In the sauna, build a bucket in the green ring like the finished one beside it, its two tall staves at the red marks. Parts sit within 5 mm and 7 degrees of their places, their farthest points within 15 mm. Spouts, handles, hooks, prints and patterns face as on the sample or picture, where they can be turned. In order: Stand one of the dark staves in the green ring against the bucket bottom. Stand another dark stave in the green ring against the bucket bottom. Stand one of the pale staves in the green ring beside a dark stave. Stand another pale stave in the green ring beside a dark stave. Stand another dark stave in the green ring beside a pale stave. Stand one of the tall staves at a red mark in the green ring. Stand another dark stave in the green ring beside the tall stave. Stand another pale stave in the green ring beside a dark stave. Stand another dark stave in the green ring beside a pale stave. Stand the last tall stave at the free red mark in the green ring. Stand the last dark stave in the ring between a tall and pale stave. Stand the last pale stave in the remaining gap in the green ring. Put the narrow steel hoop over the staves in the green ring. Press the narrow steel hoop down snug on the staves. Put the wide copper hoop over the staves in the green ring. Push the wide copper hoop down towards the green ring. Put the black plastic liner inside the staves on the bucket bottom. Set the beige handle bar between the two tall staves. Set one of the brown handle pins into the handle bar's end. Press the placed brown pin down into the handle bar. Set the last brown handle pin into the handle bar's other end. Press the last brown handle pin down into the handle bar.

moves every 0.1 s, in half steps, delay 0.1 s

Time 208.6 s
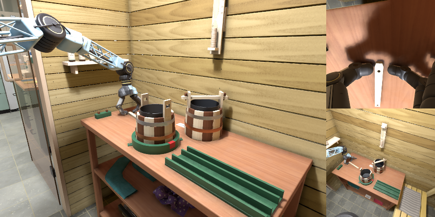C518 R449603537510598485584500555030t500472658i530624658m500525660r470623658e382490459

hold
hold
Ri500502498
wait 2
R500500500500500500500t500503500i500501499m500497500
Rt500505500m500495500
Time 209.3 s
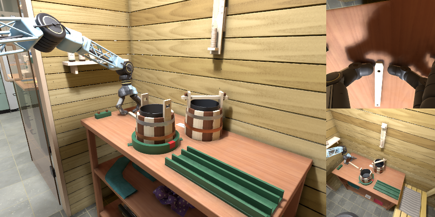C518 R449602537510598485584500555030t500472658i530624658m500525660r470623658e382489459

hold
Rt500504500m500495500
Rt500503500m500495500
Rt500503500m500495500
Rt500504500m500495500
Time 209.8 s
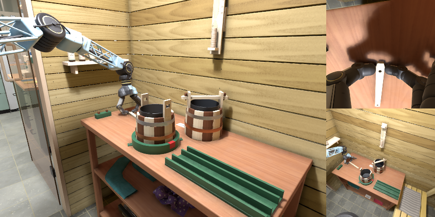C518 R449602537510598485584500555017t500478658i530623658m500518660r470623658e382489459

Rt500501498i500501499m500497498r500501499
Rt500506496i500498502m500489494r500498502
Rt500511493i500494505m500481488r500494505
R500490498t500512493i500491507m500480488r500491507
R500472498t500514493i500491508m500479488r500491507
R499454494i500492506r500494504
R498440486500498500500t500513494i500492506r500498502
